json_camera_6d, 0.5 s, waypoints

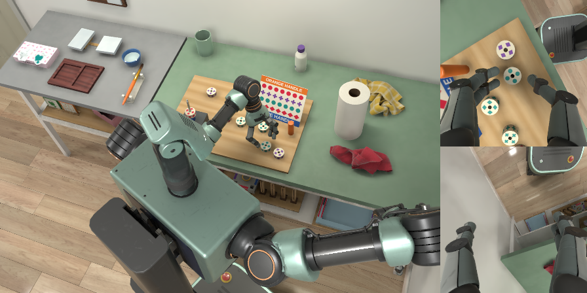R 448 309 1375, 12 55 83, -72 -53 45, 126, tips 0 -75 146, 12 74 147, -12 74 147. L 161 -26 1736, 31 73 61, -80 54 -24, 46, tips 0 32 145, 12 -31 147, -12 -31 146. Base. Camera 1516, -12 -55 -83
{"right": {"position": [0.448, 0.309, 1.375], "rotation": [-0.684, 0.650, -0.332, -0.720, -0.529, 0.449], "gripper": 0.126, "thumb": [0.000, -0.075, 0.146], "index": [0.012, 0.074, 0.147], "middle": [-0.012, 0.074, 0.147]}, "left": {"position": [0.161, -0.026, 1.736], "rotation": [0.510, 0.420, -0.751, -0.804, 0.544, -0.241], "gripper": 0.046, "thumb": [0.000, 0.032, 0.145], "index": [0.012, -0.031, 0.147], "middle": [-0.012, -0.031, 0.146]}, "base": [0.000, 0.000, 0.000]}

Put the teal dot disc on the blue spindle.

{"right": {"position": [0.448, 0.310, 1.375], "rotation": [-0.684, 0.649, -0.333, -0.720, -0.528, 0.450], "gripper": 0.126, "thumb": [0.000, -0.075, 0.146], "index": [0.012, 0.074, 0.147], "middle": [-0.012, 0.074, 0.147]}, "left": {"position": [0.165, -0.004, 1.770], "rotation": [0.511, 0.419, -0.751, -0.804, 0.542, -0.244], "gripper": 0.047, "thumb": [0.000, 0.032, 0.145], "index": [0.012, -0.032, 0.147], "middle": [-0.012, -0.031, 0.146]}, "base": [0.000, 0.000, 0.000]}
